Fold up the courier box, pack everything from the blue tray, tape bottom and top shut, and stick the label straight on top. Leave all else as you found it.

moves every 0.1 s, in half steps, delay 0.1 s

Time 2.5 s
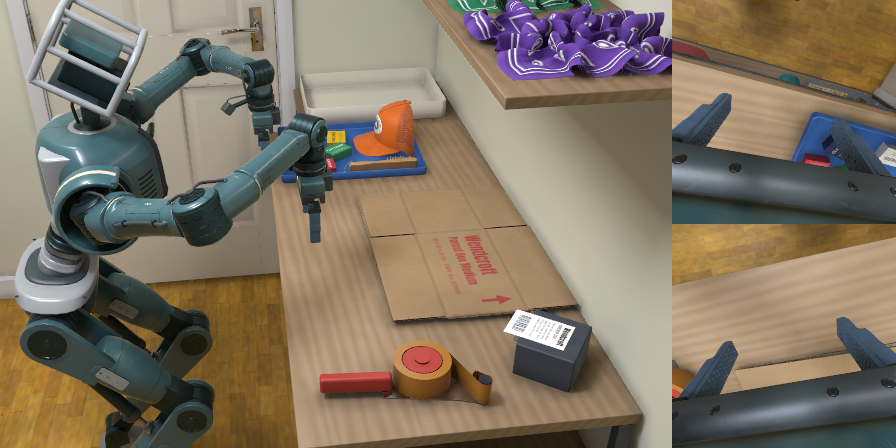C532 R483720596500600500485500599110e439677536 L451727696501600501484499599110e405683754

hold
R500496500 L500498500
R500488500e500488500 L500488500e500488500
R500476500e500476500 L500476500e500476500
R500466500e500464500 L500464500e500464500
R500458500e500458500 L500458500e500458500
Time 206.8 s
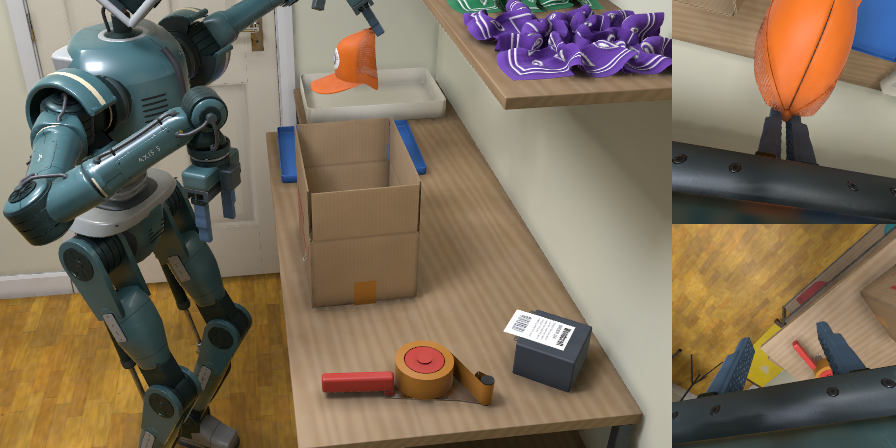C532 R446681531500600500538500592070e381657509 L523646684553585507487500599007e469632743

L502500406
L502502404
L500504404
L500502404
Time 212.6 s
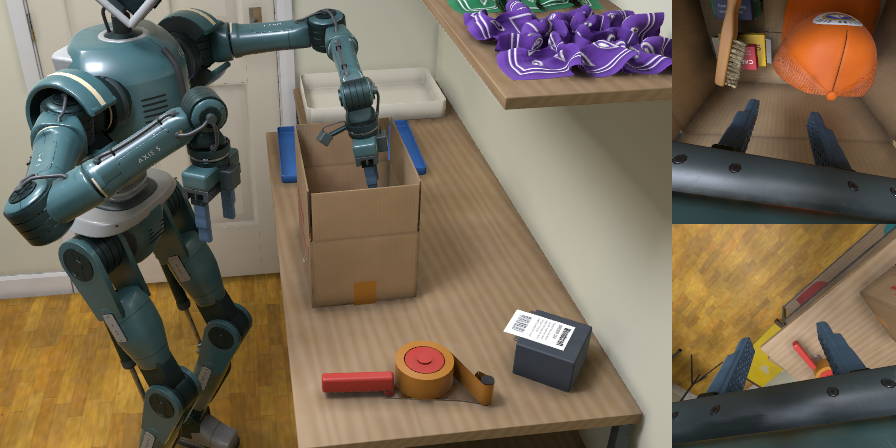C532 R446681531500600500538500592070e381657509 L517709615512599501509497600054e493648686

L492536412498526526500
L495526444498516516500
L500510480
hold
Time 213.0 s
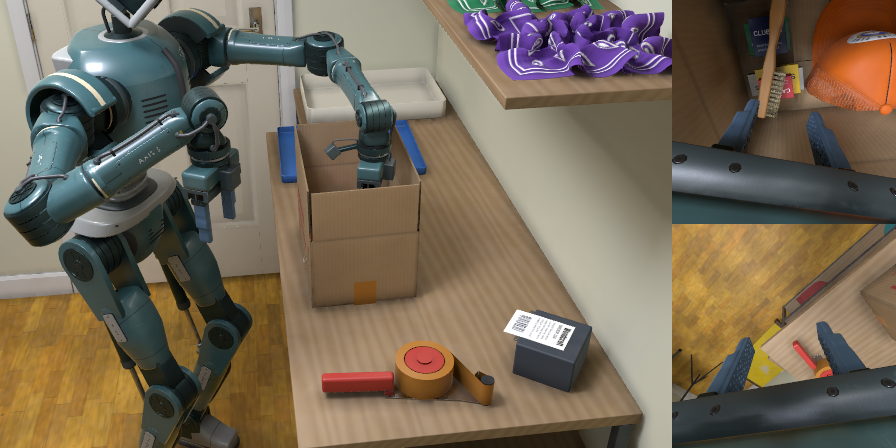C532 R446681531500600500538500592070e382657509 L516714602499600500521500598054e491653673

L502500502
L502506498498500498500
L498538488488500490500
L496572482478500480500
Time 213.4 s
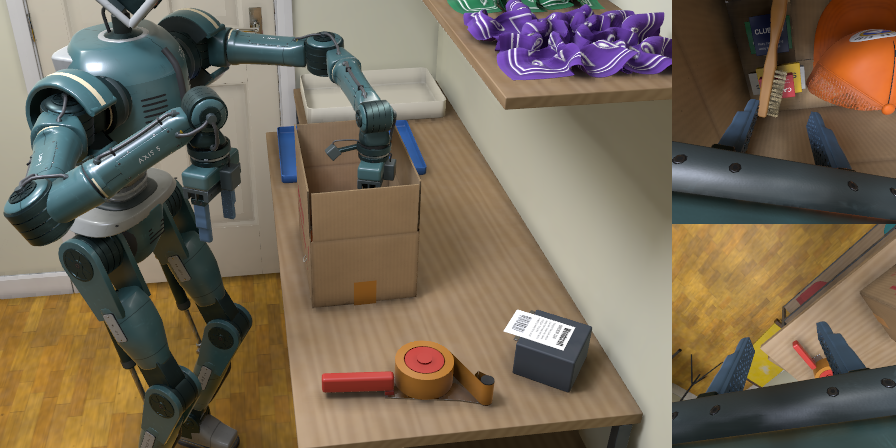C532 R446681531500600500538500592070e381657509 L516717601502600497521503598054e492655674

L494584482476500478500e505536534
L494574482480500482500e500532522
L496560488488500490500e498528508
L498548496e498524498
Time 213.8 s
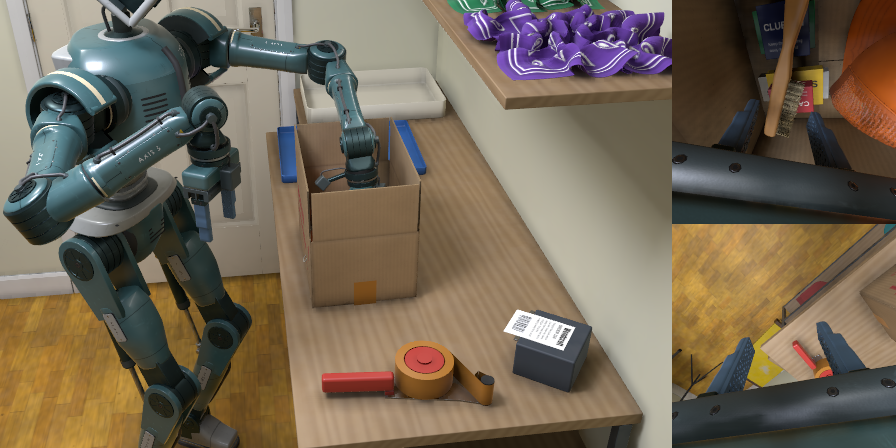C532 R446681531500600500538500592070e381657509 L515731598514598483523513596054e492661678

L500542500
L500536500
L500522500
L500508500
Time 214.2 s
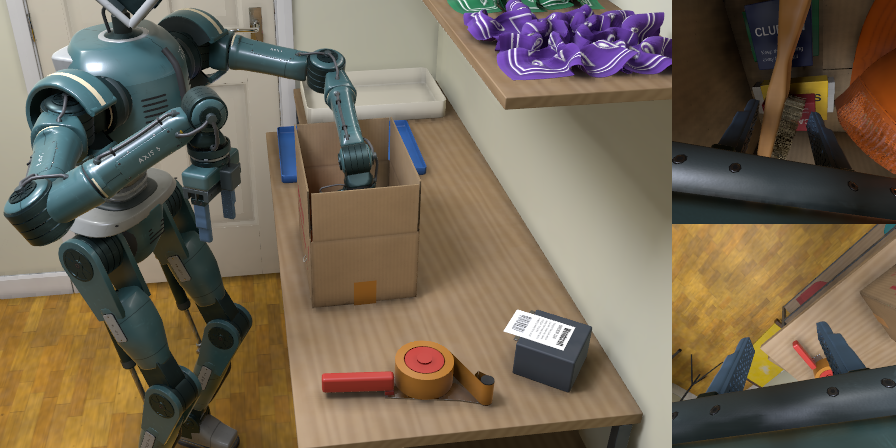C532 R446681531500600500538500592070e381657509 L516740598515597483523514596054e491665678

hold
hold
L500502500500500500496
hold
L500502498500500500496
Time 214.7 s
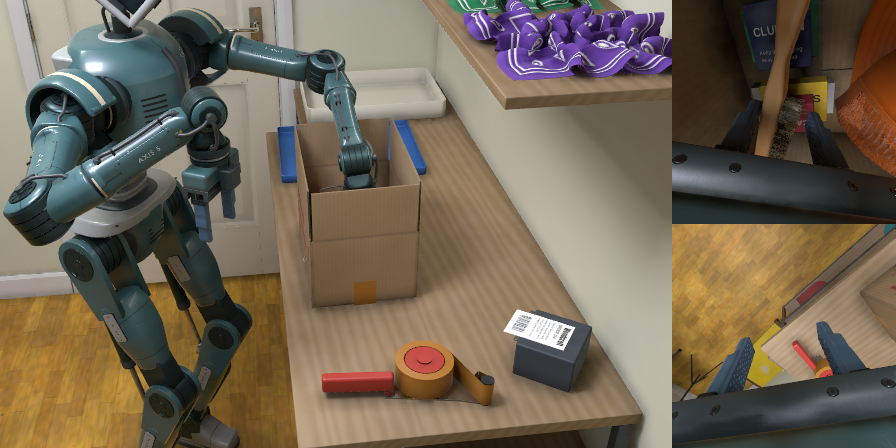C532 R446681531500600500538500592070e381657509 L516740598515597483523513596050e491666678

hold
L500502500500500500496
hold
L500502500498500500496
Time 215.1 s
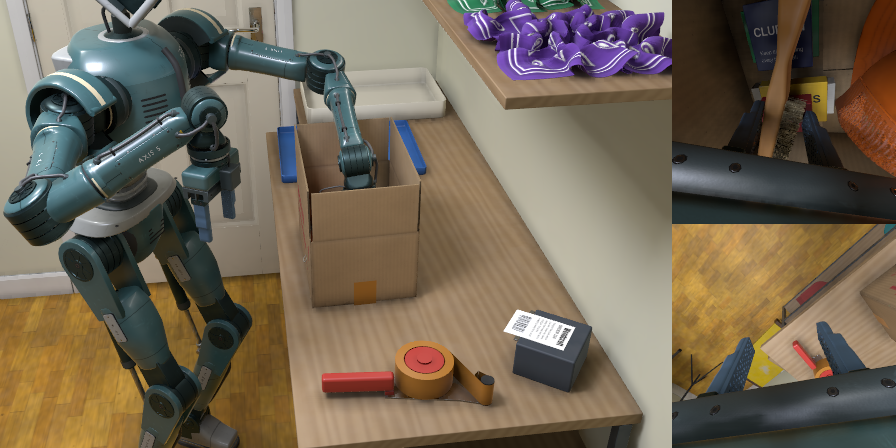C532 R446681531500600500538500592070e381657509 L516740598515597483523513596043e491666677

hold
L500500500500500502496
hold
L500500500500500500496
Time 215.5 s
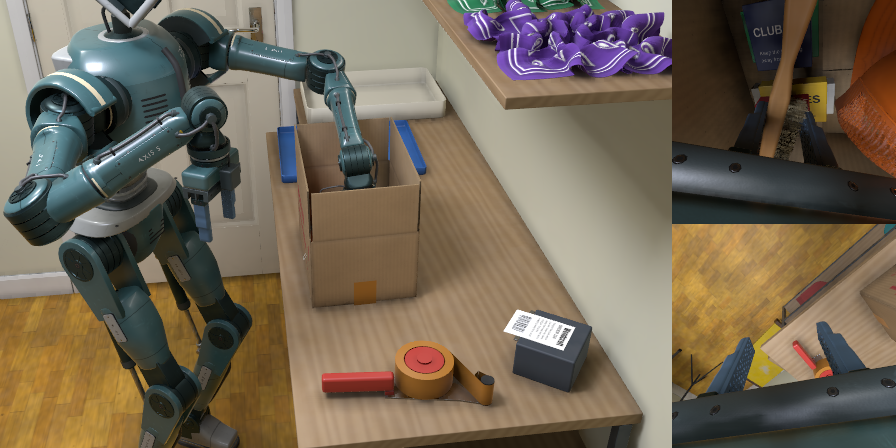C532 R446681531500600500538500592070e381657509 L516740598514598483523514596036e491666678

hold
hold
hold
L500492498
L502484498
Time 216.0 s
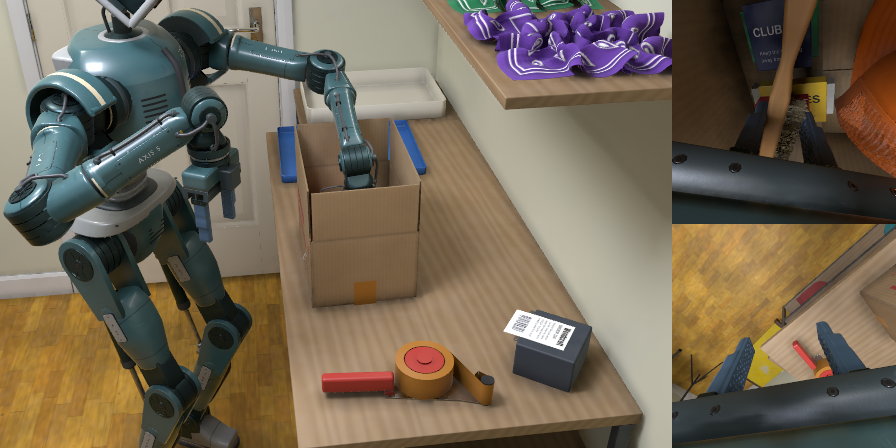C532 R446681531500600500538500592070e381657509 L516740598515597483523514596035e491666678

L508486498500506500500
L514494500500514500500
L520500500500518500500
L520502500500518500500
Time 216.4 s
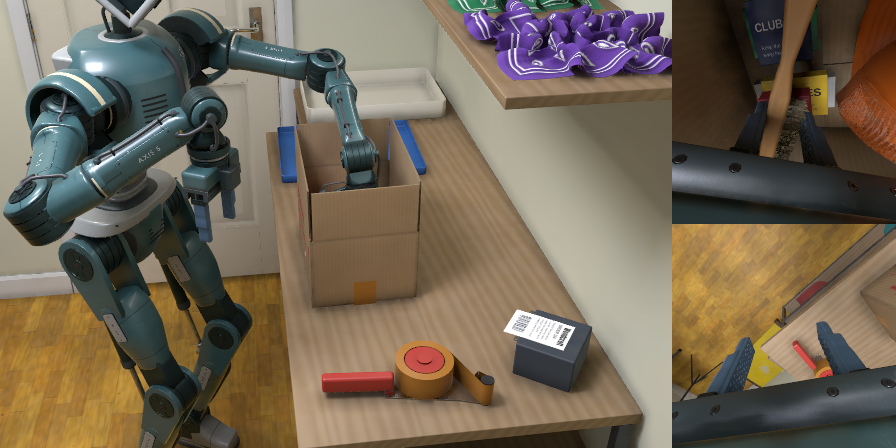C532 R446681531500600500538500592070e381657509 L517738598514597482527514595035e491665678

L512508498
L502514498
L498512500
L500506500
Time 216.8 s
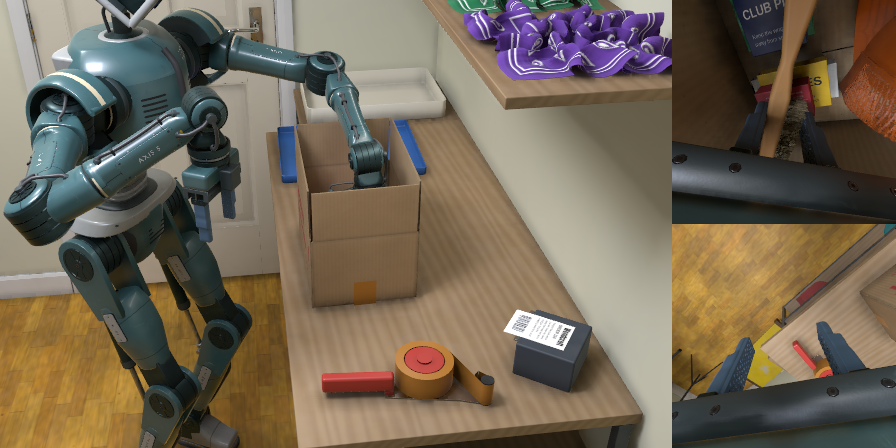C532 R446681531500600500538500592070e381657509 L520739598512597481535513593035e491667677

hold
hold
L502502500500500500515
L502500500
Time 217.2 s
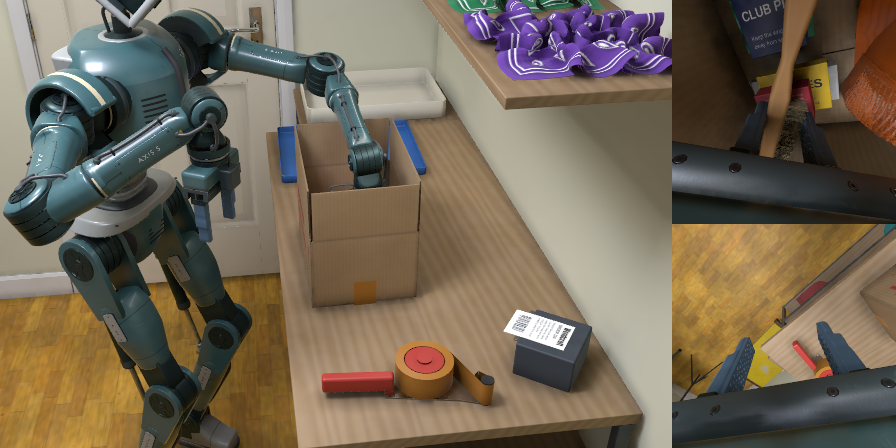C532 R446681531500600500538500592070e381657509 L519740598512597481535514593035e491667677

hold
L500496502
L498474504
L498448508500498498500e508464514
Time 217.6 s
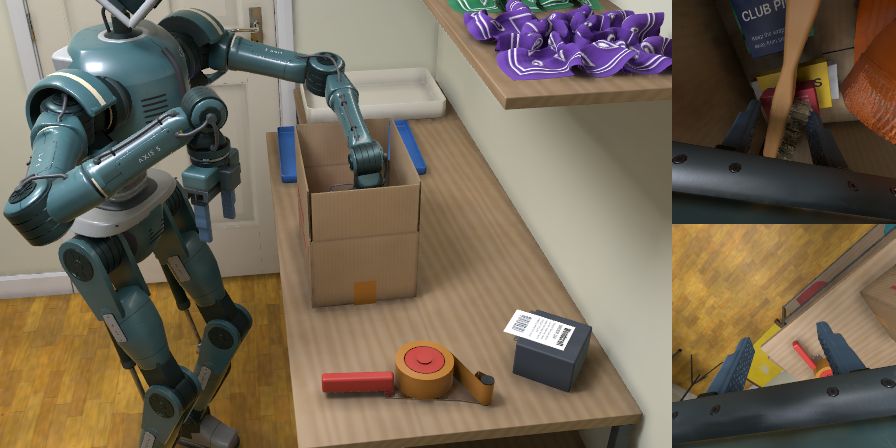C532 R446681531500600500538500592070e381657509 L519739598512598481535513593050e491667677

L496426518504490494500
L495418530510482490500
L493412536514474488500
L493408542516470486500
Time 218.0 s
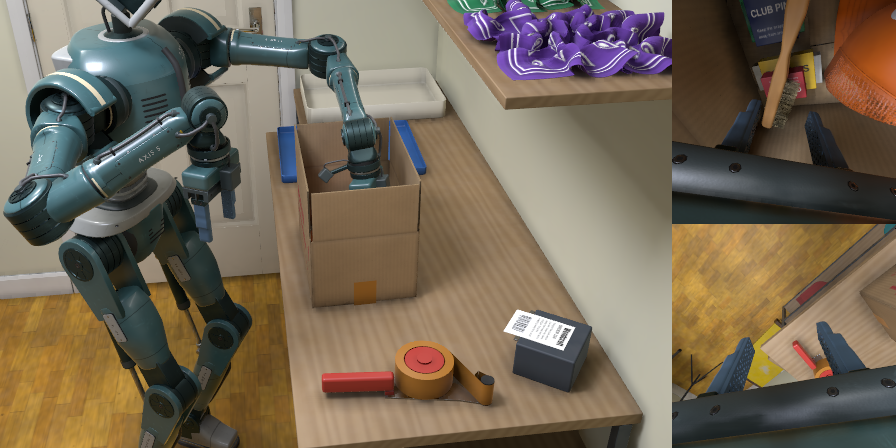C532 R446681531500600500538500592070e381657509 L518721603520597488524507597050e493655682

L491404544518468484500e498430506
L493410542518468484500e494430502
L494444526512480490500e496460496
L496480510e498488498
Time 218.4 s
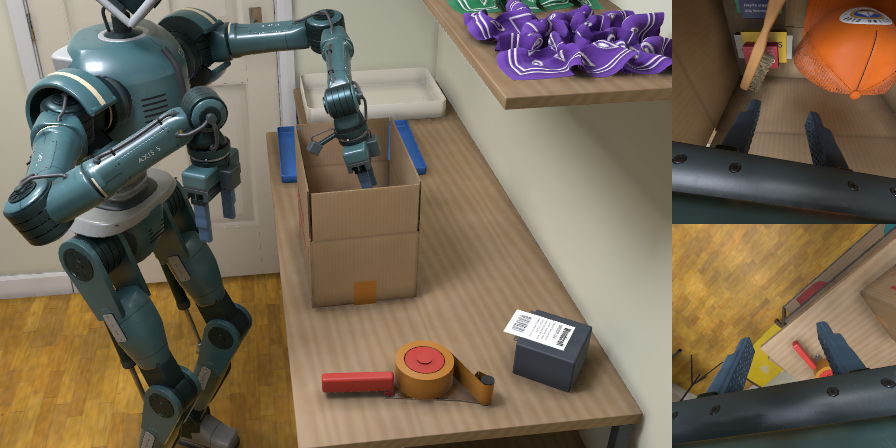C532 R446681531500600500538500592070e381657509 L516704611531595503504495600050e492643683

hold
hold
R498498500500500500540 L498454520496510486530
R498500500e492490498 L495412540490520474500
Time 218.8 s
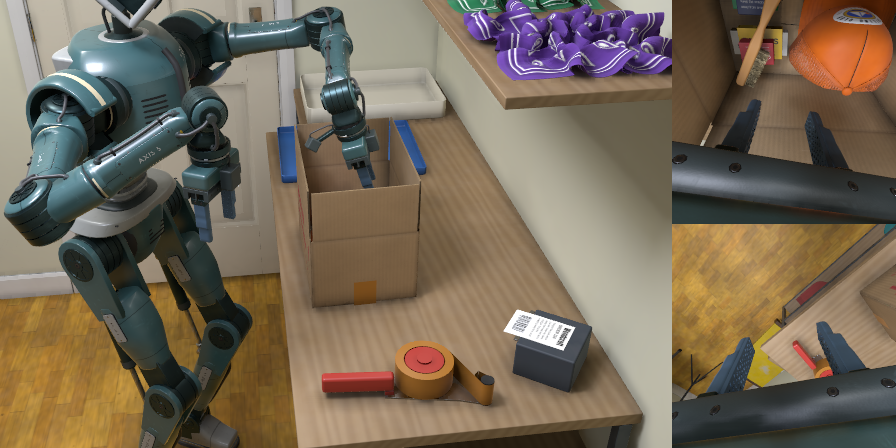C532 R446681531500600500538500592071e381657509 L516701613534594503506495600052e492641686

R496500502e490486498 L489390548487524468500
Re492488498 L487404538487528470500
R498502500 L486436512490542478500
L486470490492556490500
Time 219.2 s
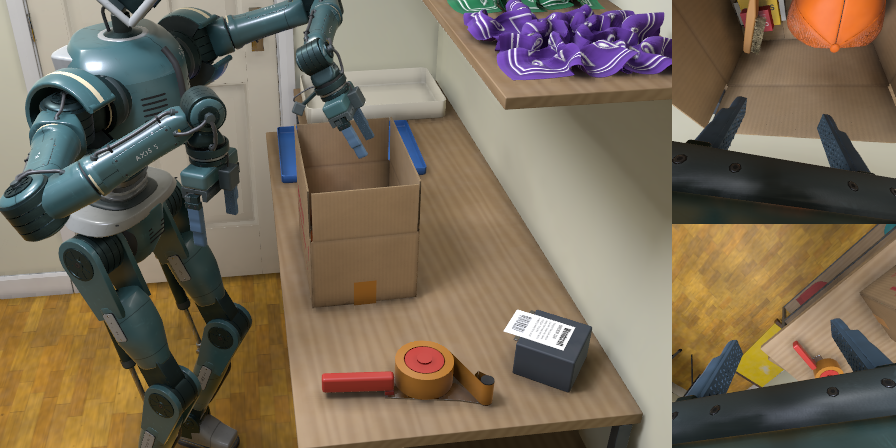C532 R446681532500600500538500592103e380655508 L513683620550585487523501597080e490633700

R498500500e494490498 L484490478494562496500
R496500500e492486498 L482496474496564498500
L477498470494566498500
R498500500e492490500 L475500468494566496500e496516520
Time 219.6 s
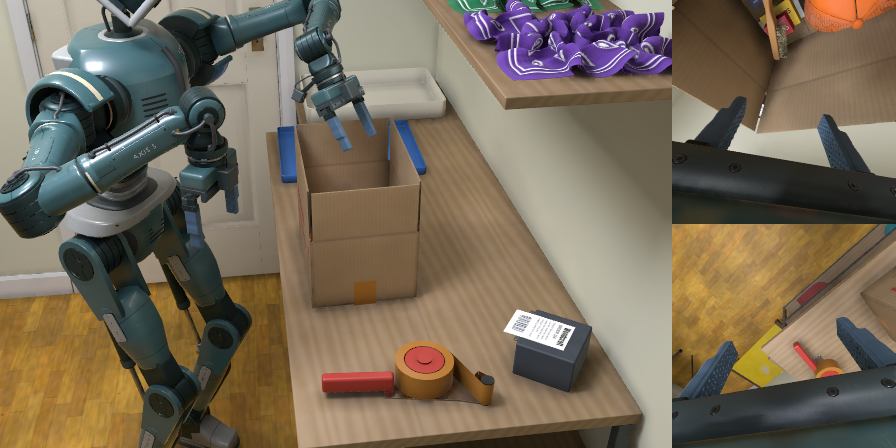C532 R445681532500600500538500592110e379653508 L509680615540583460568503573080e489636712

R498500500500502500500e492490500 L475502468494566496500
Re494492500 L475500470494566498500
R498502500 L475498470494566498500
R498500500 L475500472494566496500
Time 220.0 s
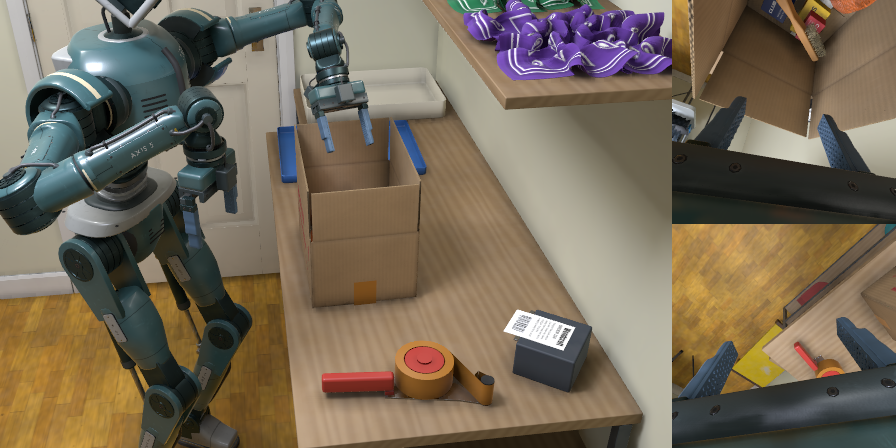C532 R445681532500600500539500592110e378652508 L504680609521580444592503539080e488639714

R496502500 L473500472494568496500
L472500475494568496500
R498500500 L472500477494568496500
R498500500 L474500478494562498500
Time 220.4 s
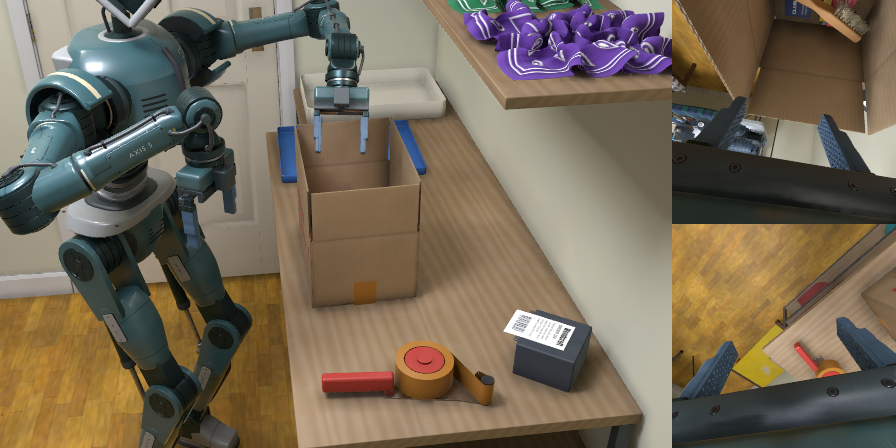C532 R444681532500600500539500592110e377652508 L499680604494578438600501492080e490645712

L484500486494540498500
hold
hold
hold
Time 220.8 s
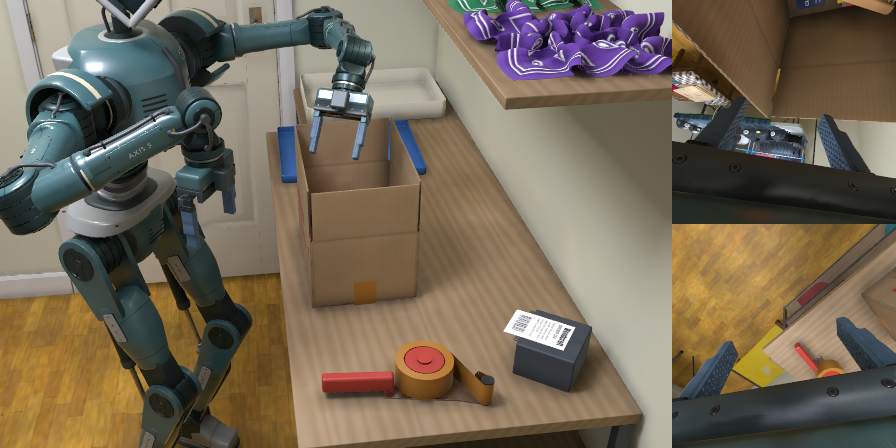C532 R444681532500600500539500592110e377652508 L496680601480576438595500469080e491650708

L500500500
hold
R500500498
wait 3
B500500503
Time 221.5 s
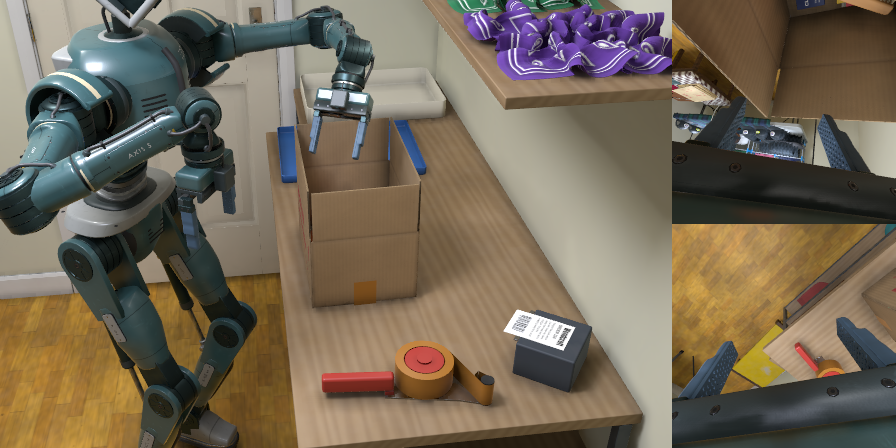C532 R444681531500600500539500592110e377652508 L496680601480576438595500469080e491650708

B499502513
R500500500 B498503528
B497505543
B497506556
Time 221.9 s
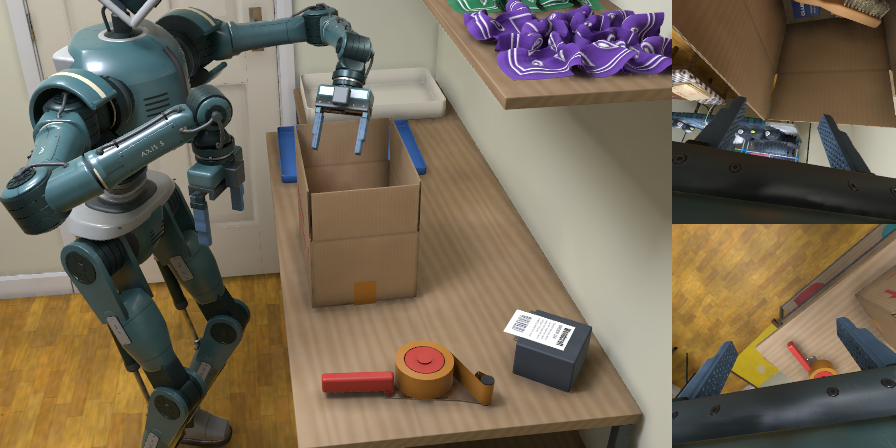C532 R449681536500600500534500594110e382652509 L498680608484576438597500474080e489650712

B496508565
B495508572
B495508575
B495508576
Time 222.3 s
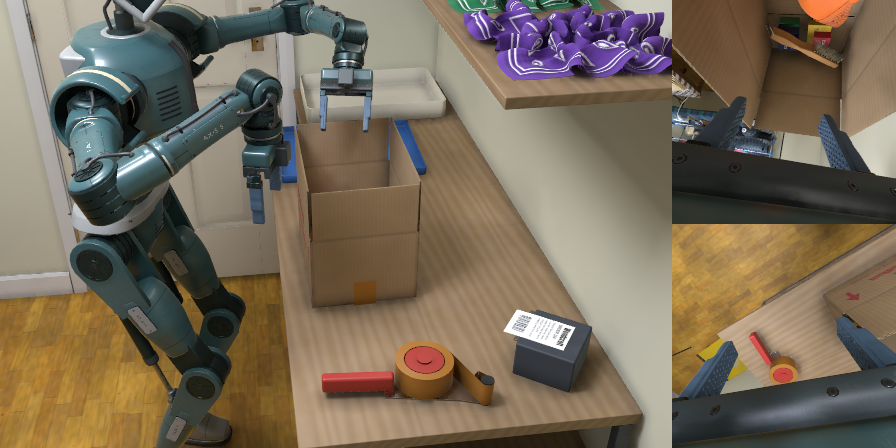C532 R468681554500600500516500599110e405652514 L502680635496576435600500493080e474650734

B495508573
B496508567
B496506557
B497505545
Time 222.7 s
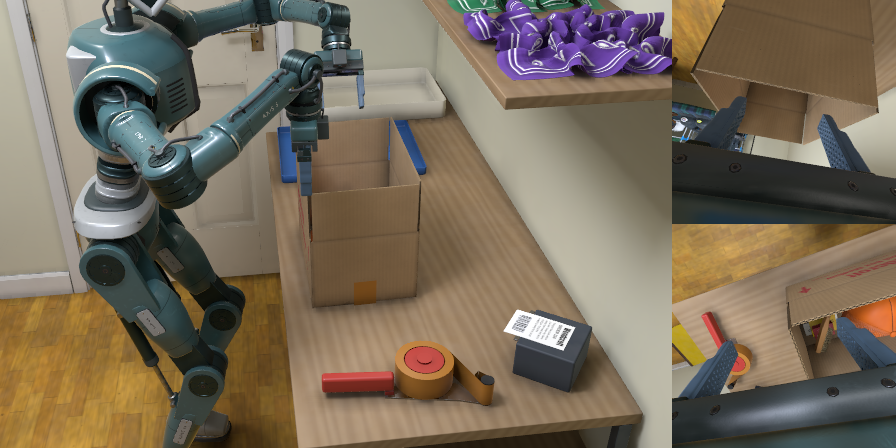C532 R484681578500600500495500600110e431652526 L500680664509576436599500514080e452650755

B498503531
B499502517
hold
hold
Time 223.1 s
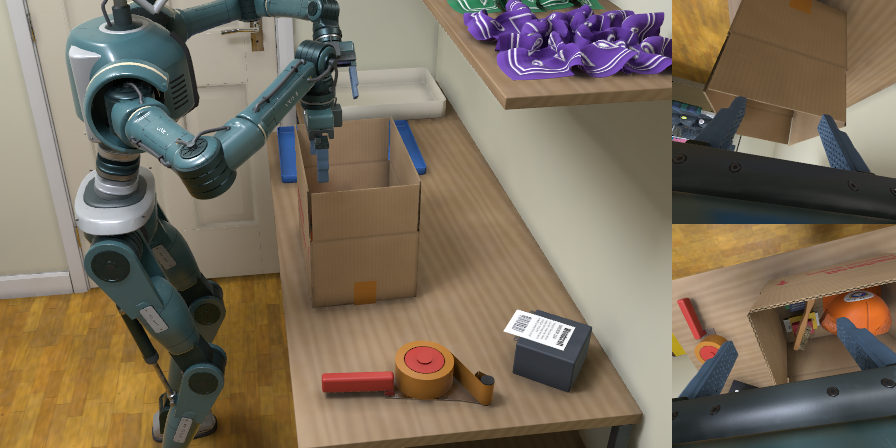C532 R489681588500600500487500599110e443652533 L498680675514576437598500522080e440650764

hold
hold
R500500500
hold
hold
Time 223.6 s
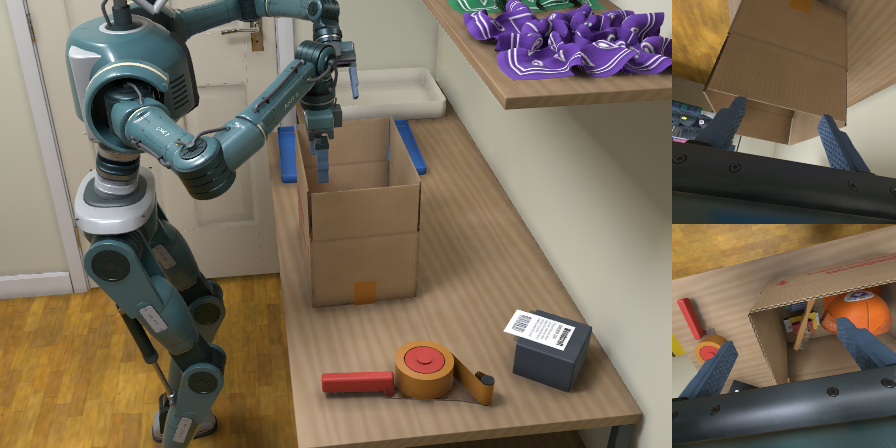C532 R489681587500600500487500599110e442652533 L498680674514576437598500522080e440650763

hold
E490497
E466489
E432478
E401468
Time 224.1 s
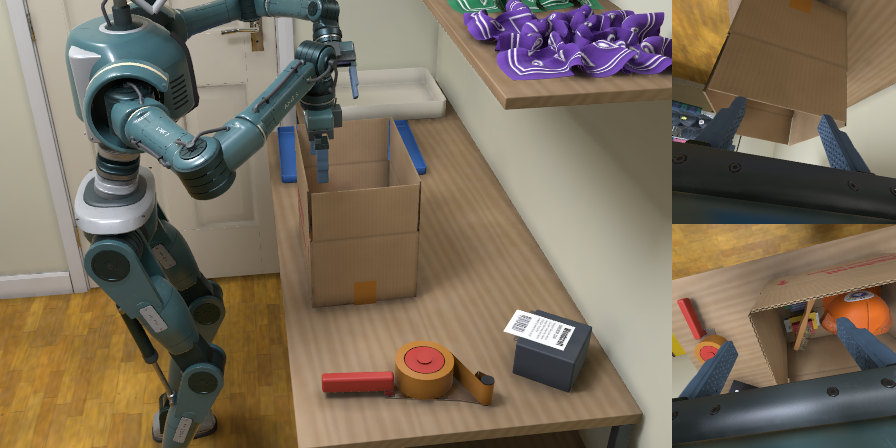C532 R489681587500600500487500599110e442652533 L498680674514576437598500522080e440650764

E383462
E383462
E402468
E436479
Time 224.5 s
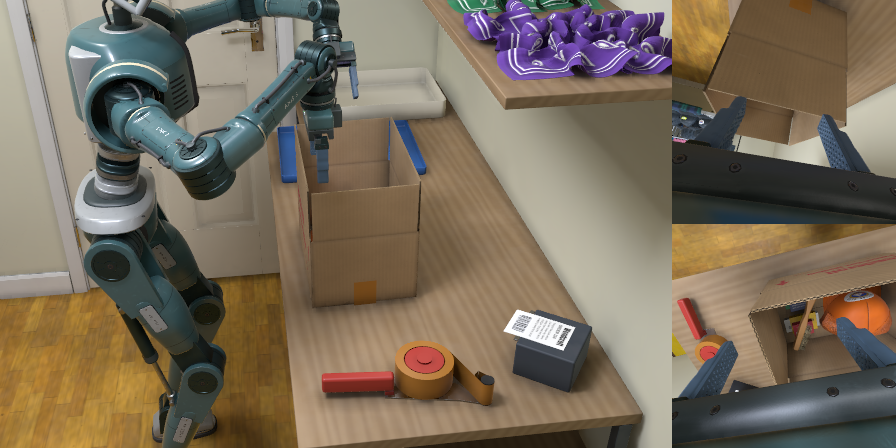C532 R489681587500600500487500599110e442652533 L498680674514576437598500522080e440650764

hold
hold
hold
hold
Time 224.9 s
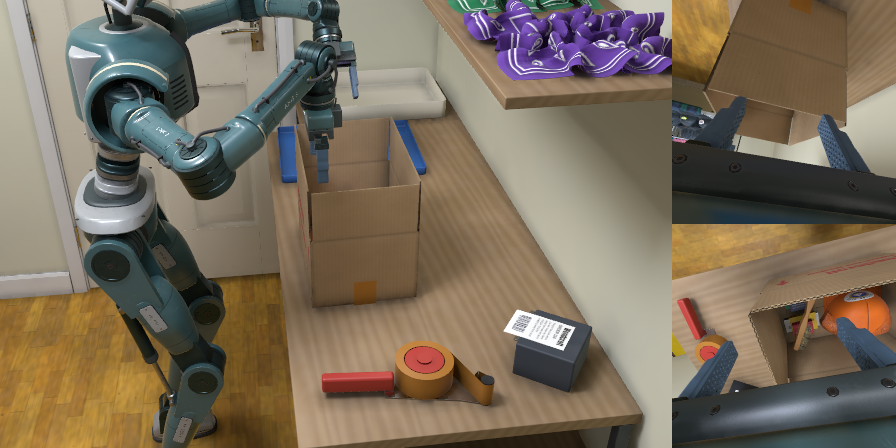C532 R489681587500600500487500599110e442652533 L498680674514576437598500522080e440650764

hold
hold
R529514505 L500526492
R556528508 L503550483
R571536511 L504564479
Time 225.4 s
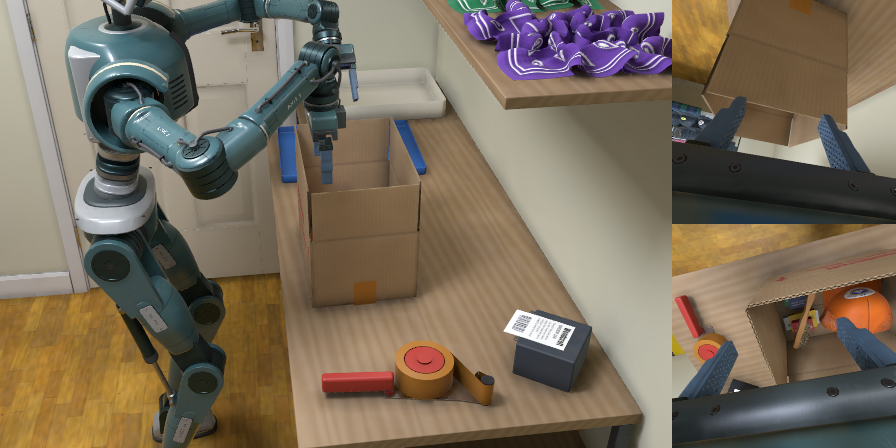C532 R492683588500600500487500599110e444652534 L498684673514576437598499522080e440651763

R571536511 L504562479
R569534511 L502562479
R565532510500498500500 L504558479e513520483
R542522517 L504540477
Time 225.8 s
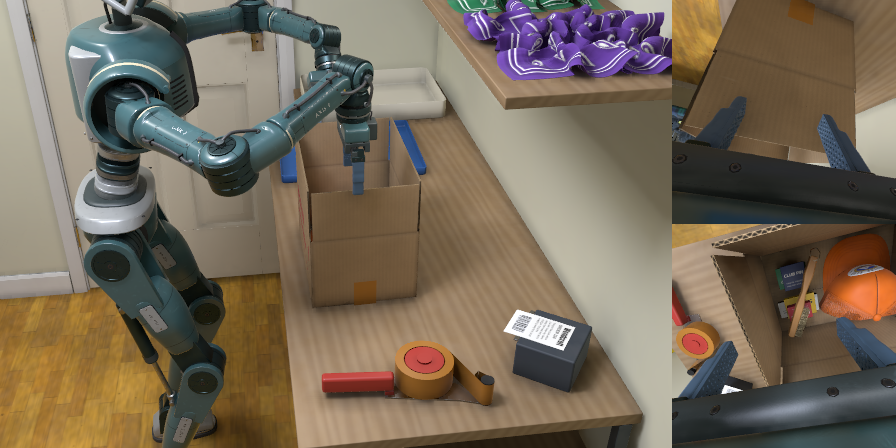C532 R507690590500600500487500599110e452655541 L499697669514576437598500522080e443657761

R513510524 L503516475
R496500531 L501502473
R494498532 L501498473
R498500521 L503498483
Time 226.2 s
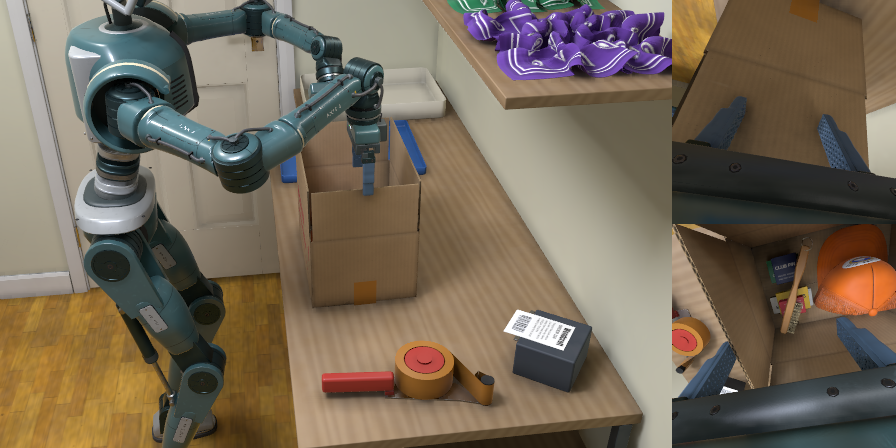C532 R510692596499600500486500599110e457656546 L500700663514576437598500522080e446658757

hold
hold
hold
R497506527 L502506479
R493512552 L504512458500498502500
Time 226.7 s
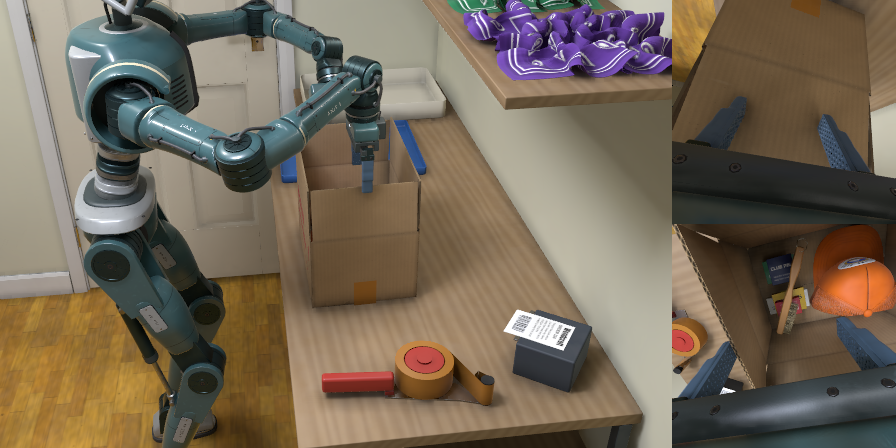C532 R510692597500600500486500599110e457656546 L500700662514576437598499521080e446658756

R493524562e521502527 L507522448
R495530558502500500500 L509528450
R493538552 L506538456
R495544548 L503544463e515512471
